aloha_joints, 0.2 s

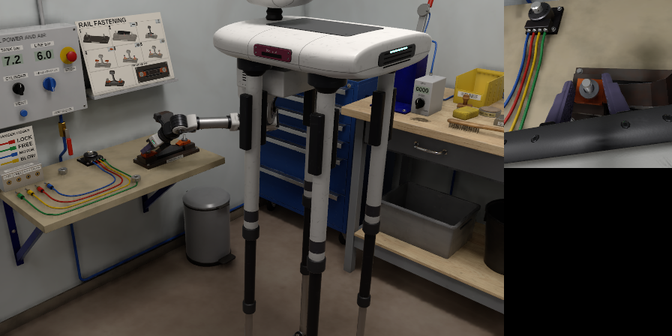R joints 60 66 -100 120 -155 60 55, 803 80 67, 75 21 -63, 27 -96 0, 39. Torso joints 591. Base. Camera -923 1227 880, 64 -66 -41, -72 -70 0
[1.046, 1.155, -1.744, 2.089, -2.712, 1.046, 0.967, 0.36, 0.591, 0.000, 0.000, 0.000]

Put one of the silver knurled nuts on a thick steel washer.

[1.061, 1.176, -1.718, 2.143, -2.680, 1.086, 0.968, 0.60, 0.591, 0.000, 0.000, 0.000]
